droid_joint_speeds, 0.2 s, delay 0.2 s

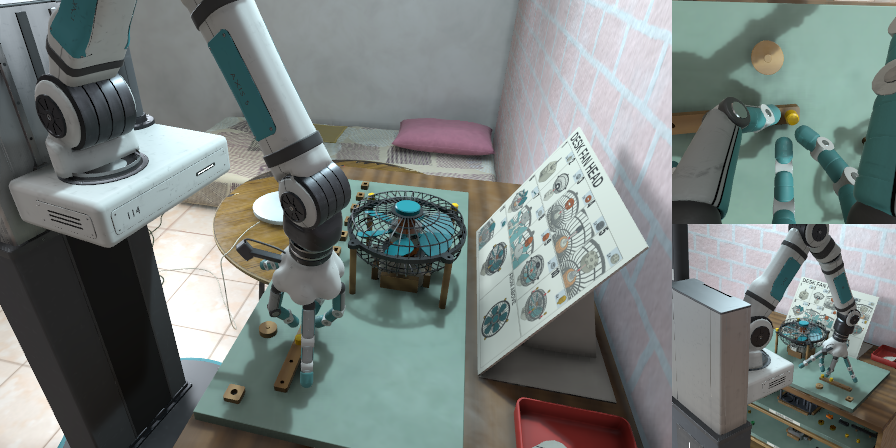R joints 7 28 121 11 41 -62, 457 -20 58, -16 14 -98, 70 72 -1, 22, tips 0 -19 147, 113 -37 129, 11 15 147, -11 15 147, -111 -36 131. Torso joints 674. Base. Camera 731 -505 567, -35 78 -52, 91 41 0

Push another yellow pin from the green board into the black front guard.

[-0.03, 0.04, 0.02, 0.01, -0.09, 0.02, 0.86, 0.000, 0.000, 0.000, 0.000, 0.000, 0.000, 0.000, 0.000, 0.000, 0.000, 0.000, 0.000, 0.000, 0.000, 0.000, 0.000, 0.000, 0.000, 0.00]
